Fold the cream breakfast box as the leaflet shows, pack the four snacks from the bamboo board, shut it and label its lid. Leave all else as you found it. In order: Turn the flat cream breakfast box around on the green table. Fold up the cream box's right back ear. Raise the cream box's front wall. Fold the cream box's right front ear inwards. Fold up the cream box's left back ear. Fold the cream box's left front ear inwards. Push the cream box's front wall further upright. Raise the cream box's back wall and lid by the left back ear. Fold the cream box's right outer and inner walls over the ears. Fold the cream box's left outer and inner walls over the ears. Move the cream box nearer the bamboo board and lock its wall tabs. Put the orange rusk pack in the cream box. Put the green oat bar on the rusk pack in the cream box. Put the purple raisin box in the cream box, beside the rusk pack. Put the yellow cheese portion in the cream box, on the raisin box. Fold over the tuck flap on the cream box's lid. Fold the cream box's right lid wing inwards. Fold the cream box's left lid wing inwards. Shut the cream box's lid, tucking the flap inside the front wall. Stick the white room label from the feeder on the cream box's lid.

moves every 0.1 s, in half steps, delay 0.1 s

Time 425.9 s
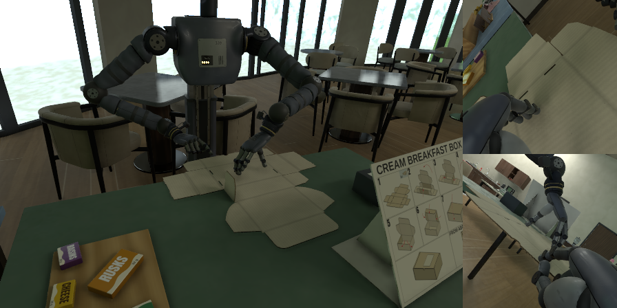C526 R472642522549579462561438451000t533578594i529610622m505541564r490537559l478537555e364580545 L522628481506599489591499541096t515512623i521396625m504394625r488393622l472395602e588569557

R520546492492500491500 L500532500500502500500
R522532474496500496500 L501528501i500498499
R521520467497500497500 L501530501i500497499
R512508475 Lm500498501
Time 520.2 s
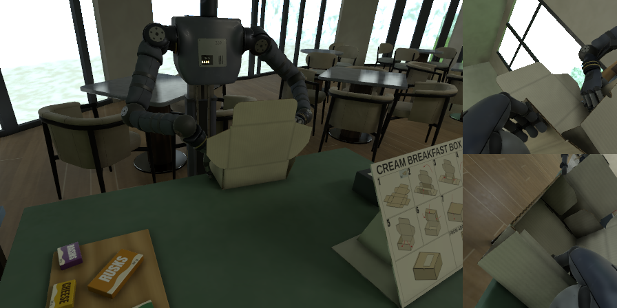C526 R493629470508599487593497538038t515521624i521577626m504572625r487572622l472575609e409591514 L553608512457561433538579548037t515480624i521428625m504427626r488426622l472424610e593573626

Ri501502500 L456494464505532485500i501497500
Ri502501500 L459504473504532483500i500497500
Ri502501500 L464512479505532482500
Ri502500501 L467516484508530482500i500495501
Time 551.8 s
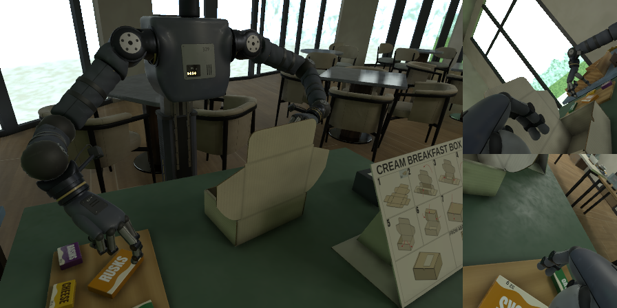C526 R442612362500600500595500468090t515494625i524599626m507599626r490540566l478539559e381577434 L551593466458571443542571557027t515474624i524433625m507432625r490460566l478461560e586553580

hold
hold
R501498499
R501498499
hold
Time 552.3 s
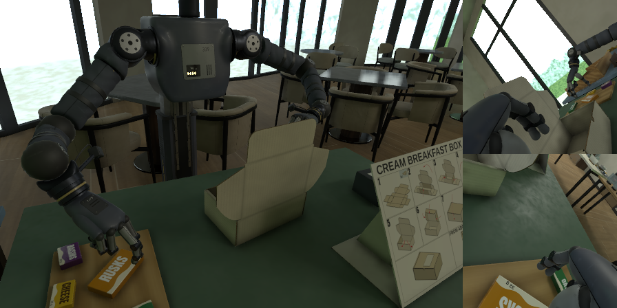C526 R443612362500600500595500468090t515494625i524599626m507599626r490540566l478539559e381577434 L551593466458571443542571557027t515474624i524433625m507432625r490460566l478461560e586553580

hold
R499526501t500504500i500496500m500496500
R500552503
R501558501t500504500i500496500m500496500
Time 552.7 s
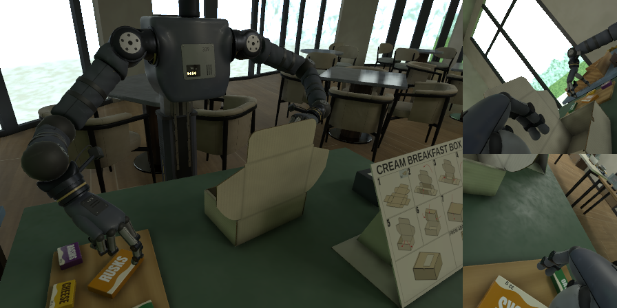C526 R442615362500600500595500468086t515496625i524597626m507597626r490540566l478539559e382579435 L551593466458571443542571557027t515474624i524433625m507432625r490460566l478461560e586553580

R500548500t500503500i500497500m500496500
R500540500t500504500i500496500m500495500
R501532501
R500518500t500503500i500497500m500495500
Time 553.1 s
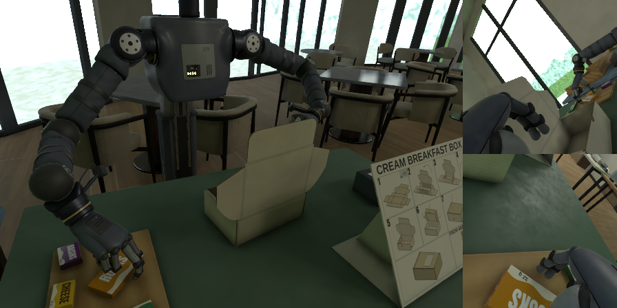C526 R443625362500600500595500468076t515501625i524592626m506592626r490540566l478539559e384581437 L551593466458571443542571557027t515474624i524433625m507432625r490460566l478461560e586553580

Rt500503500i500497500m500495500
Rt500503500i500497500m500495500
Rt500503500i500496500m500495500
Rt500503500m500495500
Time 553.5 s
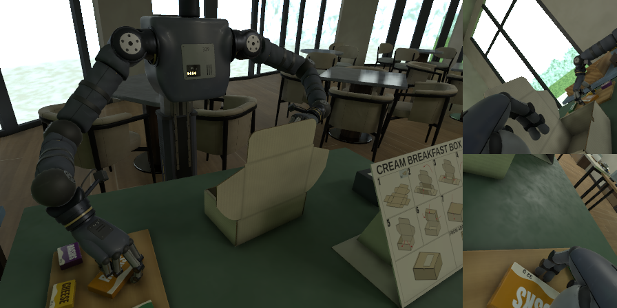C526 R443627362500600500595500468068t515505625i524588626m507587625r490540566l478539559e384582437 L551593466458571443542571557027t515474624i524433625m507432625r490460566l478461560e586553580

Rt500503500i500496500m500495500
Rt500503500i500496500m500495500
Rt500503500i500496500m500495500
Rt500503500i500496500m500495500
Rt500503500i500495500m500495500
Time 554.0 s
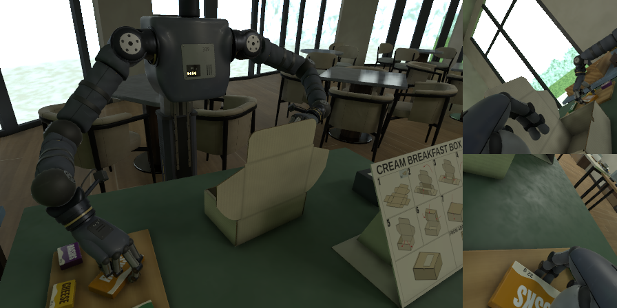C526 R443627362500600500595500468059t515508625i524583626m507581625r490540566l478539559e384582437 L551593466458571443542571557027t515474624i524433625m507432625r490460566l478461560e586553580

Rt500499500m499500500
R500500500i500499500m500501500
R500492500t500504500i500499500m500498500
R500478500t500510499i500497499m500495499r500500497l501501498
R500460500t501513499i499495499m500493498
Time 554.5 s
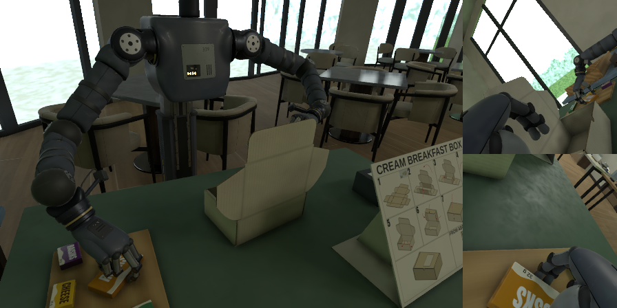C526 R443626362500600500595500468058t515508625i524580626m506580626r490540566l478539559e383581436 L551593466458571443542571557027t515474624i524433625m507432625r490460566l478461560e586553580

R500444500r500500497l501501497
R500434500t500513500i499493500m500492499r500500497
R500436500t500512499m500493499r500500497l500500498
R500460500r500500497l500500498
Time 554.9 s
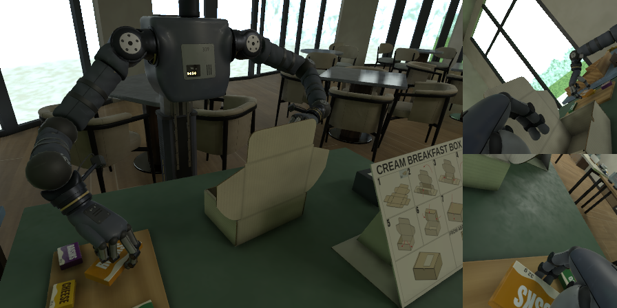C526 R443614362500600500595500468055t515509625i523579625m506579625r490540562l479540556e381577434 L551593466458571443542571557027t515474624i524433625m507432625r490460566l478461560e586553580

R500486500
Rt500513499r500500497l500501498
hold
R504496504500502500500
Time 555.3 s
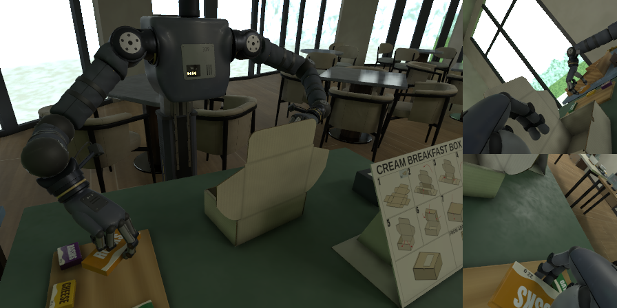C526 R443610362500600500595500468055t515509624i523579626m506579625r490540559l478541553e381577434 L551593466458571443542571557027t515474624i524433625m507432625r490460566l478461560e586553580

R524476529500506500500r500501498l500501498
R544456554500512500500
R556446568500516500500e497510514
R559444571500516500500r499501499l500500499
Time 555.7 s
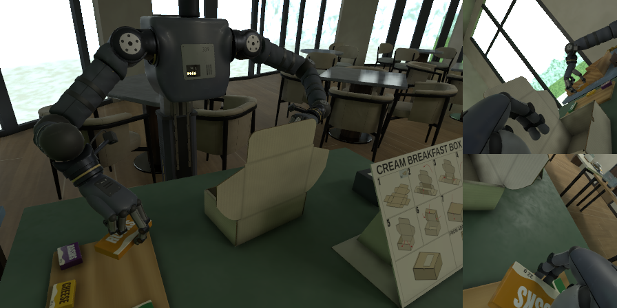C526 R451603371500600500592500461055t515509624i523579626m506579625r490541557l478542552e379578436 L551593466458571443542571557027t515474624i524433625m507432625r490460566l478461560e586553580

R559448571500516500500
R559452568500516500500
R564460564501516499500r500502499
R569470561503516500500
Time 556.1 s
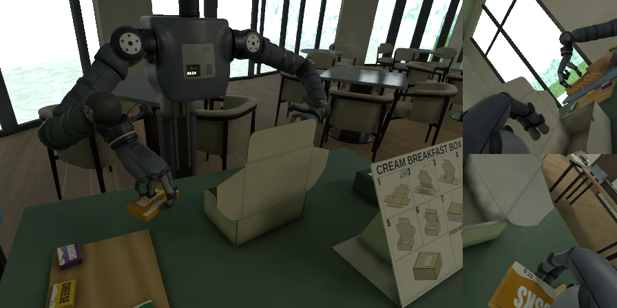C526 R464592386500600499587500450055t515509624i523579626m506579625r490542556l478542551e383580436 L551593466458571443542571557027t515474624i524433625m507432625r490460566l478461560e586553580

R577486560501516501500
R581500556500516500500e568532495
R585512552501516499500
R588518552501516499500
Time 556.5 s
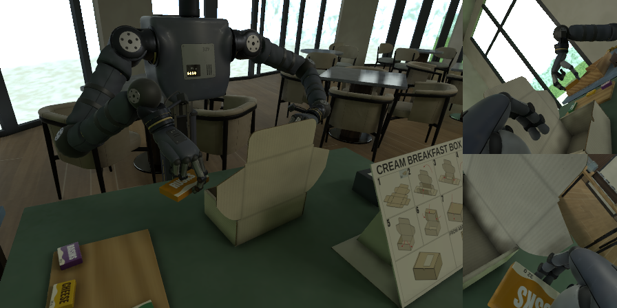C526 R481592398500600500580500440055t515509624i523579626m506579625r490543555l478542551e397586434 L551593466458571443542571557027t515474624i524433625m507432625r490460566l478461560e586553580

R590520551500516500500
R590522551500514500500
R590522551500514500500
R590520551499516499500
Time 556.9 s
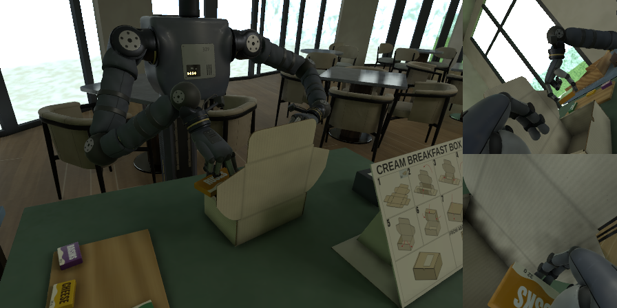C526 R500596409500600500573500431055t515509624i523579626m506579625r490543555l478542551e416591436 L551593466458571443542571557027t515474624i524433625m507432625r490460566l478461560e586553580

R587522551500516500500
R587522551500516500500
R581524548500514500500e568494506
R574530543499512499500e549480485
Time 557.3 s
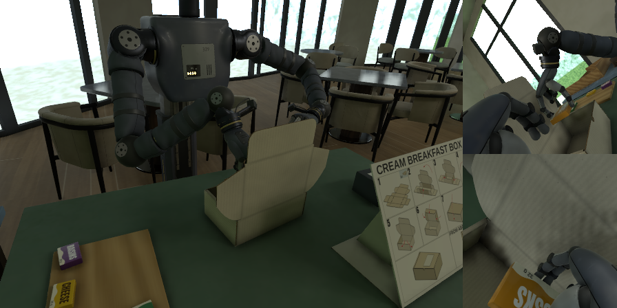C526 R519601420500600500564501423055t515509624i523579626m506579625r490543555l478542551e433593440 L551593466458571443542571557027t515474624i524433625m507432625r490460566l478461560e586553580

R557544532499510499500e533488494
R540556523500508500500e522506515
R523566514e505514523
R510572508e488518522
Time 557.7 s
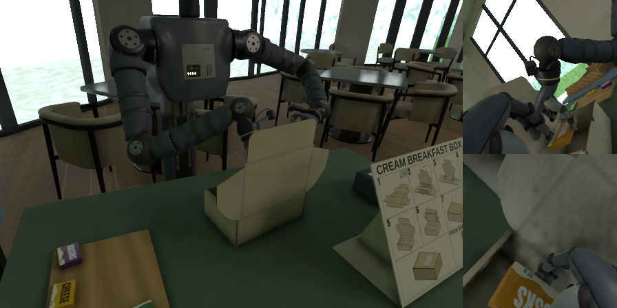C526 R529613425499600500559500420055t515509624i523579626m506579625r490543555l478542551e438592441 L551593466458571443542571557027t515474624i524433625m507432625r490460566l478461560e586553580

R501570501e482516519
R499562499e484514515
R499550499e488510511
R499536501e491508508
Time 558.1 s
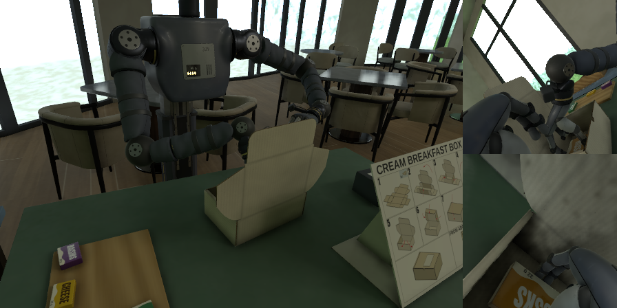C526 R529626425499600500560500420055t515509624i523579626m506579625r490543555l478542551e435595444 L551593466458571443542571557027t515474624i524433625m507432625r490460566l478461560e586553580

R499520501e494504505
R500506500t502513499e499500501
hold
R500498500500502500500
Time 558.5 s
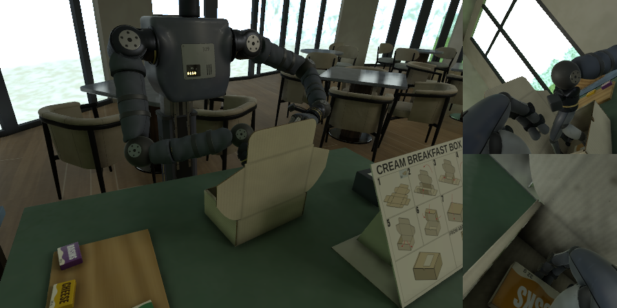C526 R529629425500600500560500420055t516509624i523579626m506579625r490543555l478542551e434596445 L551593466458571443542571557027t515474624i524433625m507432625r490460566l478461560e586553580

hold
hold
Rt500509500i500496499m499495499
Rt500503500i500499500m500498500
R500498500t500499500i500501500m500501500
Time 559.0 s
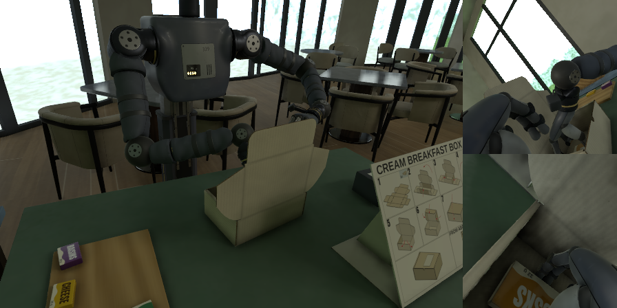C526 R529629425500600500559500419055t516509624i524579626m506579625r490543555l478542551e434596445 L551593466458571443542571557027t515474624i524433625m507432625r490460566l478461560e586553580

Rt500498500i500502500m500502500
Rt500497500i500503500m500504500
Rt500496500i500504500m500504500
Rt500496500i500507500m500507500r500498504l501499504
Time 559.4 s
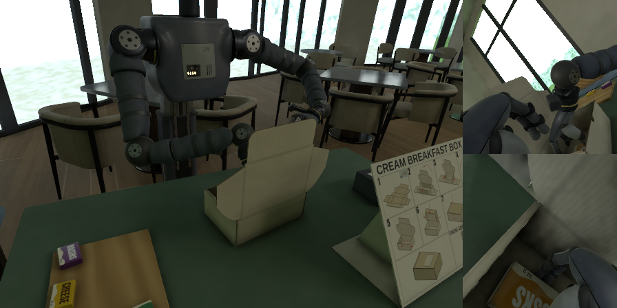C526 R529628425500600500559500419063t516505624i524583626m506583625r490543555l478542551e435596445 L551593466458571443542571557027t515474624i524433625m507432625r490460566l478461560e586553580

Rt499499500r500499503l500499503
Rt499501500r500498507l501498506
Rr500499504l500499503
Rr500500502l500500503
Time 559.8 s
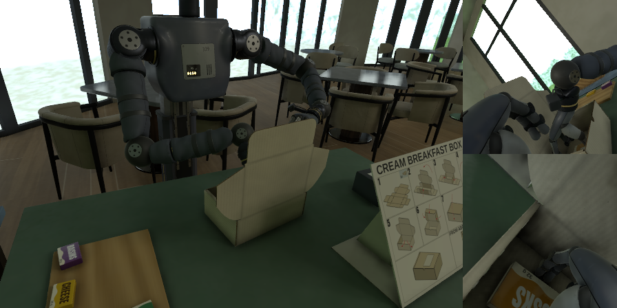C526 R529628425500600500559500419069t515504624i524588626m506588625r490541562l478539556e435596445 L551593466458571443542571557027t515474624i524433625m507432625r490460566l478461560e586553580

R500492500t500501500r500500502l500500502
R500480500
R500462500r500500502
R499446499r500500502l501500501
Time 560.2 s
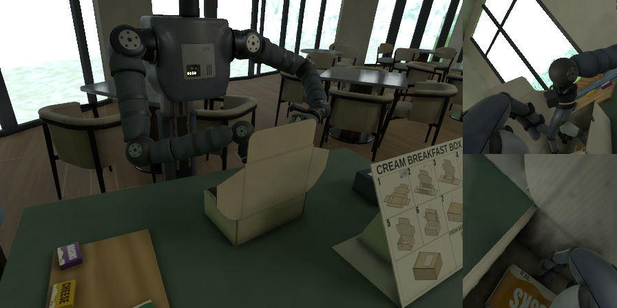C526 R529624425500600500559500419068t515505624i524588626m506588625r490541564l478539558e435595444 L551593466458571443542571557027t515474624i524433625m507432625r490460566l478461560e586553580

R496430498
R492420497
R478426488r500499501l500500501e501482472
R460442477e478478461
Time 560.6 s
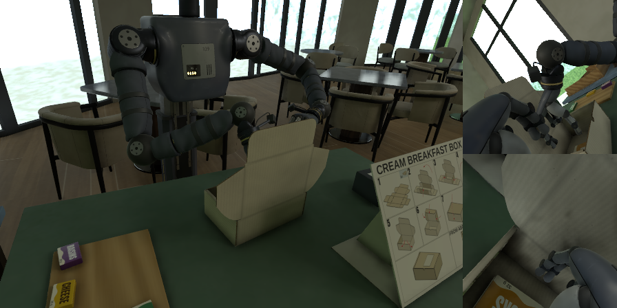C526 R527609424500600500559500419068t515505624i524588626m506588625r490541565l479539559e437592440 L551593466458571443542571557027t515474624i524433625m507432625r490460566l478461560e586553580

R439462466500502500500e451482461
R424480456
R414494451
R410498449500502500500
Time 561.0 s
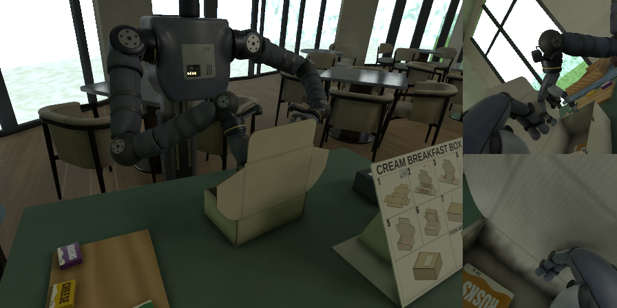C526 R511603415500600500558500419068t515505624i524588626m506588625r490540566l479539560e424589434 L551593466458571443542571557027t515474624i524433625m507432625r490460566l478461560e586553580

R407500449
R409500448501502501500
R409500448501502501500
R409500448500502500500e404472498
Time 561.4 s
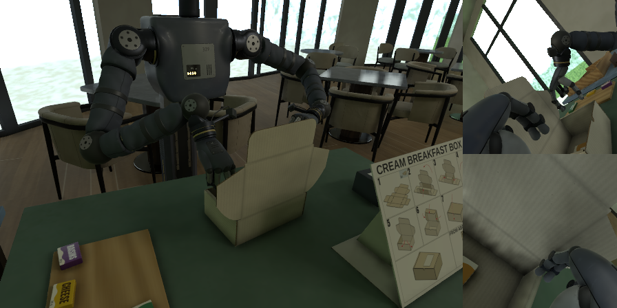C526 R492603404500600500557500418068t515505624i524588626m506588625r490540566l479539560e404587433 L551593466458571443542571557027t515474624i524433625m507432625r490460566l478461560e586553580

R409500448500502500500e404466501
R410500446500502500500e411462506
R418502440500504500500
R429504432
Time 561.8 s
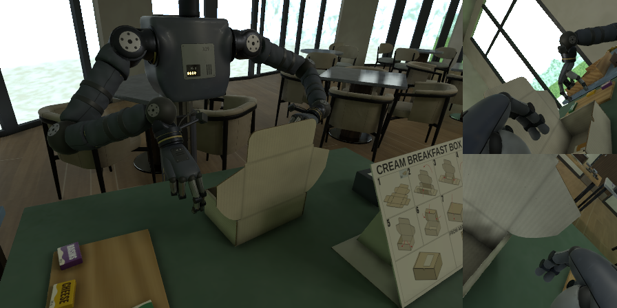C526 R473603392500600500555500417068t515505624i524588626m506588625r490540566l479539560e385579434 L551593466458571443542571557027t515474624i524433625m507432625r490460566l478461560e586553580

R445508422
R459512413500502500500
R470514405
R476514400499502501500
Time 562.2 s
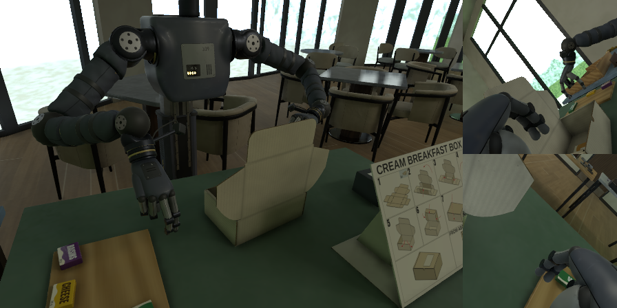C526 R462606371500600500554500416068t515505624i524588626m506588625r490540566l479539560e380574432 L551593466458571443542571557027t515474624i524433625m507432625r490460566l478461560e585553580

R481514399499502501500
R481516399500504500500
R481516399
R481516399
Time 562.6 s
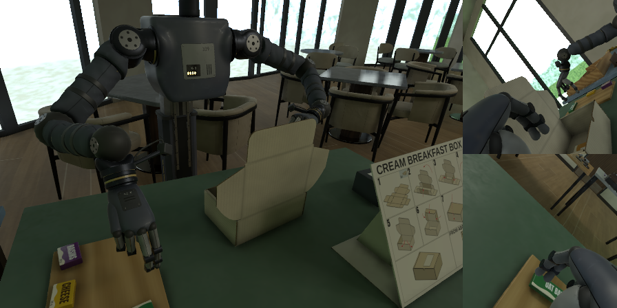C526 R459609352500600501553501415068t515505624i524588626m506588625r490540566l479539560e388573426 L551593466458571443542571557027t515474624i524433625m507432625r490460566l478461560e586553580

R482516397497502500500
R483514404
R491508443
R498502480
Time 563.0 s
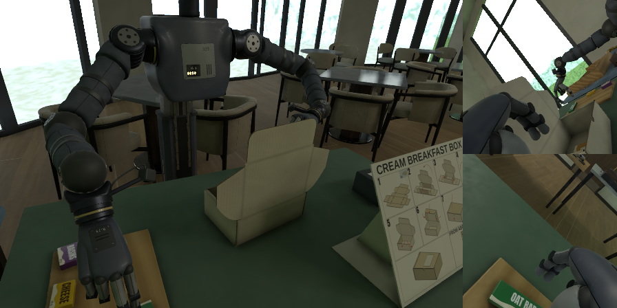C526 R455612333500600500552500415068t515505624i524588626m506588625r490540566l479539560e398570420 L551593466458571443542571557027t515474624i524433625m507432625r490460566l478461560e586553580

hold
hold
hold
hold
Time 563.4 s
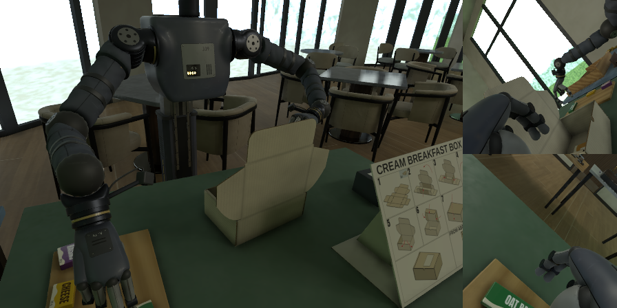C526 R455612333500600500552500415068t515505624i524588626m506588625r490540566l479539560e398570420 L551593466458571443542571557027t515474624i524433625m507432625r490460566l478461560e586553580

R501528501500498500500t500505500i500496500m500495500
R501552501500496500500
R503558500500496500500t500505500i500496500m500495500
R501548499500496500500t500505500i500496500m500495500
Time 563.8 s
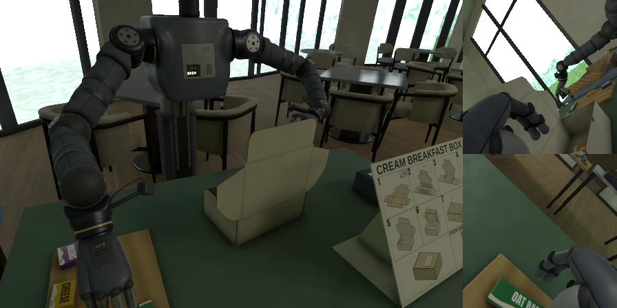C526 R455620333500600500554500416060t515509624i524585626m506583625r490540566l479539560e400572421 L551593466458571443542571557027t515474624i524433625m507432625r490460566l478461560e586553580

R500540500t500505500i500496500m500495500
R501532501i500495500m500495500
R500518500t500504500i500495500m500495500
Rt500504500i500495500m500495500
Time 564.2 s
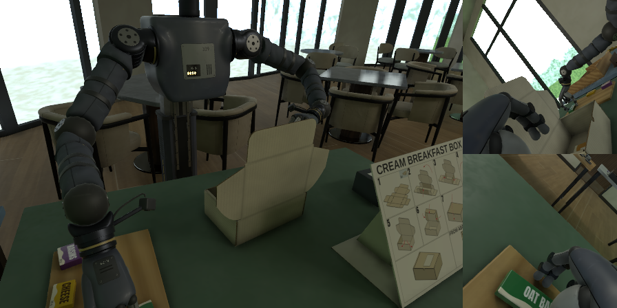C526 R456627333500600500555500416049t515514624i524579626m506578625r490540566l479539560e402574422 L551593466458571443542571557027t515474624i524433625m507432625r490460566l478461560e586553580

Rt500504500i500495500m500495500
Rt500504500i500494500m500495500
Rt500504500i500494500m500495500
Rt500504500i500494500m500495500
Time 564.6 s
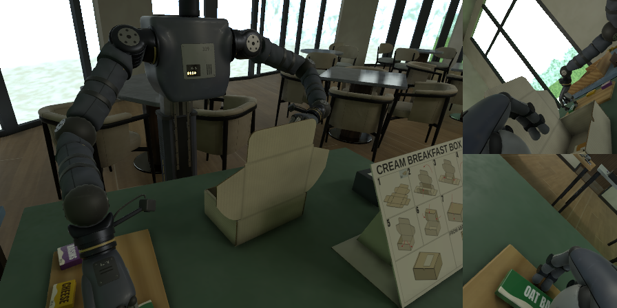C526 R456627333500600500555500416038t515519624i524573626m506571625r490540566l479539560e402574422 L551593466458571443542571557027t515474624i524433625m507432625r490460566l478461560e586553580

Rt500504500i500494500m500495500
Rt500504500i500494500m500495500
Rt500505500i500494500m500495500
Rt499500500m500500499
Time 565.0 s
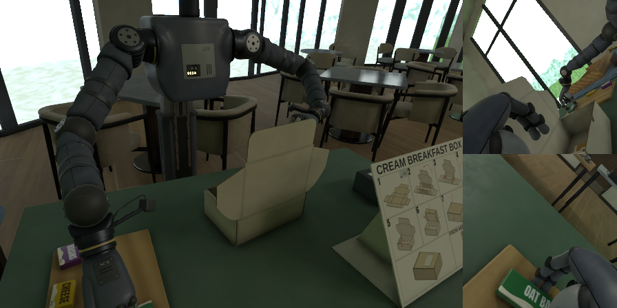C526 R456627333500600500555500416031t515521625i524568626m506567626r490540566l479539560e402574422 L551593466458571443542571557027t515474624i524433625m507432625r490460566l478461560e586553580

Rt500505499i500497499m500498499l500500499
Rt500510498i499496498m500496498r500501498l500500498
Rt501514497i499495498m500494498r500500497l501500497
R500500500i499494498r500500497
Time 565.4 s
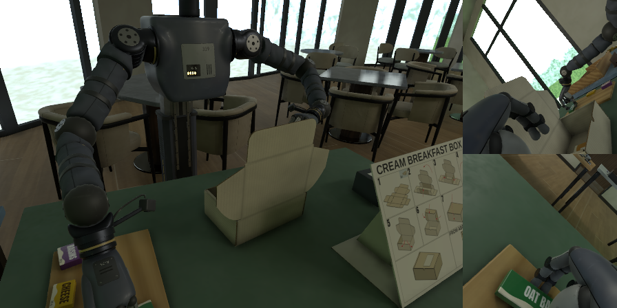C526 R455627333500600500555500416030t515522624i524567625m506566625r490540564l479539558e401574422 L551593466458571443542571557027t515474624i524433625m507432625r490460566l478461560e586553580

R500490500r500500497l501501497
R501478499i499494499r500500497
R500460500r500500497l500500498
R500444500r500500497l500500498
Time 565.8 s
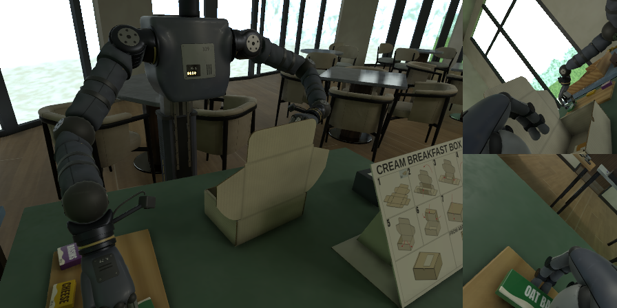C526 R456623333500600500555500416029t515522624i524567626m506566625r490540561l479540555e400573421 L551593466458571443542571557027t515474624i524433625m507432625r490460566l478461560e586553580

R500434500
R500434500m500494498r500501497l500501498
R500458500
hold
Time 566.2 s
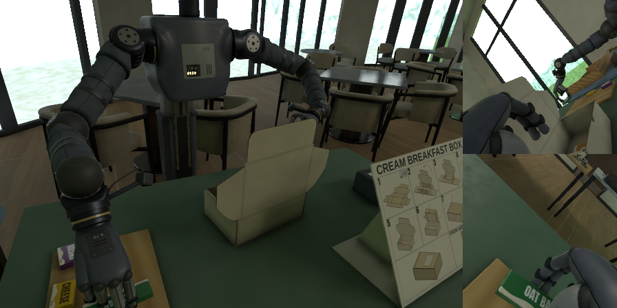C526 R455610333500600500555500416029t515522624i523567626m506566625r490541558l479541553e398569420 L551593466458571443542571557027t515474624i524433625m507432625r490460566l478461560e586553580

Rr499501499l500501498
hold
R501496507
R508482541t502512497r500502499
R513470577
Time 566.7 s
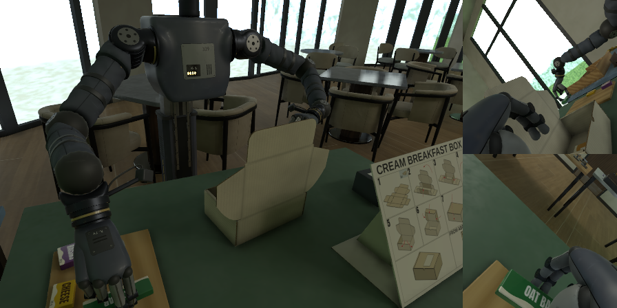C526 R456610335500600500555500416029t515522624i523567626m506566625r490542557l478542551e396570421 L551593466458571443542571557027t515474624i524433625m507432625r490460566l478461560e586553580

R517464596
R518462600500498500500e448498523
R518462600
R518462600503498500500
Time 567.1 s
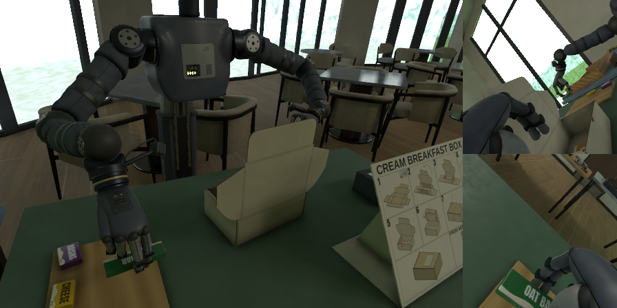C526 R460602355500600499555499417029t516523624i523567626m507566625r490543556l478542551e385570426 L551593466458571443542571557027t515474624i524433625m507432625r490460566l478461560e586553580

R520462599
R520462599
R523464596
R527470592501498501500
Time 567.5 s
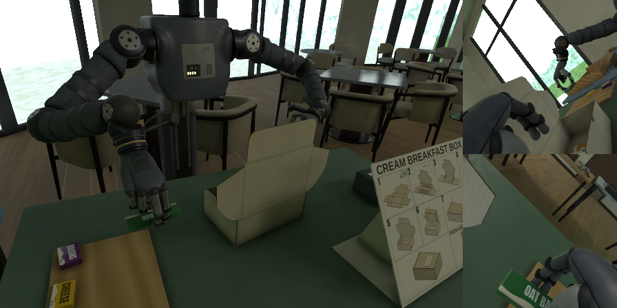C526 R464594376500600499556499417029t516523624i523567626m507566625r490543556l478542551e380570429 L551593466458571443542571557027t515474624i524433625m507432625r490460566l478461560e586553580

R541480584
R555492575
R571504565501498499500
R582514558
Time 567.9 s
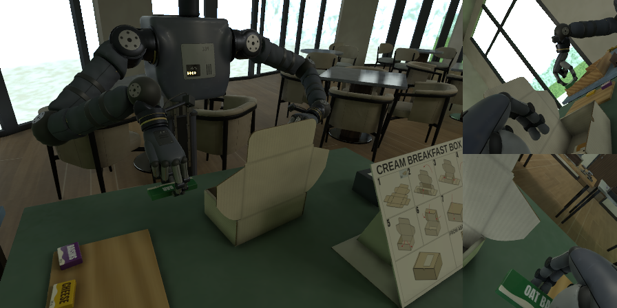C526 R476591395500600500557500418029t516523624i523567626m507566625r490543556l478542551e389575428 L551593466458571443542571557027t515474624i524433625m507432625r490460566l478461560e586553580

R590518554
R591520552501498501500
R590522551
R590522551500498500500
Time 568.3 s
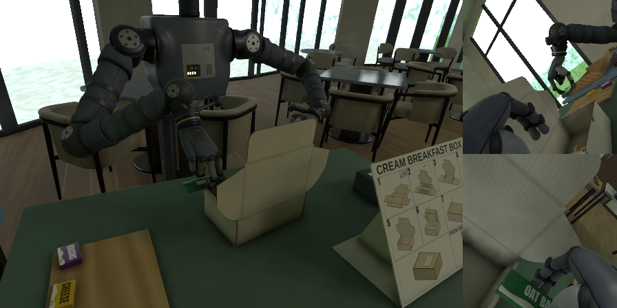C526 R492594405500600500557500418029t516523624i523567626m507566625r490543556l478542551e408582427 L551593466458571443542571557027t515474624i524433625m507432625r490460566l478461560e586553580

R588520552
R588520552t500512498i500493498
R590522551e581510515
R587524551500498500500
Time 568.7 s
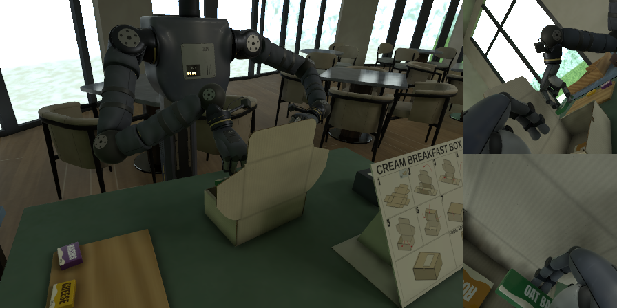C526 R512599416500600500558500419029t516522624i524566626m507566625r490543556l478542551e427586430 L551593466458571443542571557027t515474624i524433625m507432625r490460566l478461560e586553580

R574532543
R558542534
R540556523
R523564514
